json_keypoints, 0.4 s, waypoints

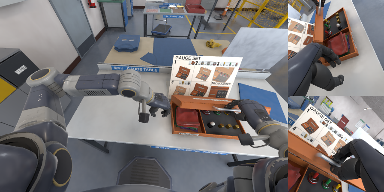R 363 -346 220, 51 0 -86, 86 -1 51, 0, tips 15 41 124, 23 52 125, 6 50 124, -10 43 56, -22 41 51. L 337 -45 178, 0 0 -100, -25 97 0, 26, tips 15 -26 124, 24 -67 125, 6 -68 125, -10 -40 66, -22 -39 60. Base. Head 5 52. Camera 108 5 607, 61 5 -79, 9 -100 0
{"right": {"points": [302.3, -345.5, 323.4, 354.6, -345.6, 215.0, 371.9, -345.9, 225.1], "thumb": [14.9, 40.6, 124.2], "index": [23.4, 51.6, 124.8], "middle": [6.1, 50.2, 124.0], "ring": [-10.4, 42.8, 55.6], "little": [-22.0, 41.5, 50.9]}, "left": {"points": [336.6, -45.1, 298.3, 331.1, -22.2, 178.4, 342.6, -67.0, 178.2], "thumb": [15.0, -26.0, 124.0], "index": [23.9, -67.0, 125.4], "middle": [6.2, -67.6, 124.8], "ring": [-9.8, -40.3, 66.1], "little": [-21.5, -38.8, 59.7]}, "base": [0.0, 0.0, 0.000], "head": [0.088, 0.908]}

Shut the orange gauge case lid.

{"right": {"points": [274.7, -348.0, 294.7, 324.6, -348.3, 185.1, 342.1, -348.5, 194.9], "thumb": [15.9, 48.0, 121.2], "index": [22.4, 47.0, 123.0], "middle": [5.9, 48.5, 123.0], "ring": [-9.7, 42.5, 56.1], "little": [-21.6, 41.5, 50.9]}, "left": {"points": [335.6, -45.8, 297.6, 330.0, -22.5, 177.7, 341.7, -68.2, 177.5], "thumb": [14.9, -26.1, 124.0], "middle": [6.4, -68.4, 125.0], "ring": [-9.9, -40.4, 65.5], "little": [-21.1, -38.9, 58.9]}, "base": [-0.8, 0.9, 0.000], "head": [0.092, 0.901]}
